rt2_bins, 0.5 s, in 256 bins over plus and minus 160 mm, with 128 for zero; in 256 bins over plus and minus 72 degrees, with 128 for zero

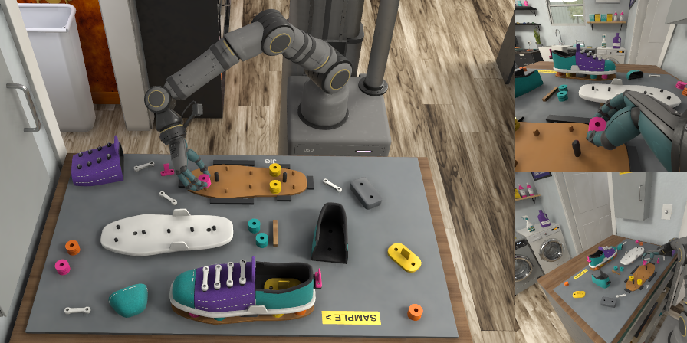R 424 -313 912, 16 67 -72, 97 -25 -1, 20, tips 13 22 104, 18 53 105, 3 55 105. Base. Camera 1361 -174 1997, -67 -1 -75, -2 100 1

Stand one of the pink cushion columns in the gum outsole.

0 129 130 117 121 130 128 241 128 128 128 128 128 128 128 128 128 128 128 128
